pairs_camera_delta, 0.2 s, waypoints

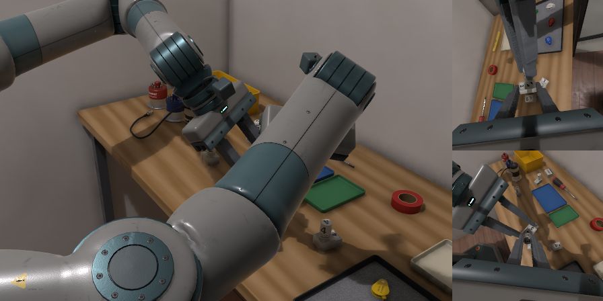R 88 36 800, -18 42 89, 98 16 12, 19. L 71 46 853, 58 74 35, -60 67 -43, 44. Camera 1392, 1 -87 -49

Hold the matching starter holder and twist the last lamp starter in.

R: position x=-2 y=+6 z=+13 rotation rx=+0.0 ry=-0.2 rz=-0.6 grip=-19 | L: grip=-10
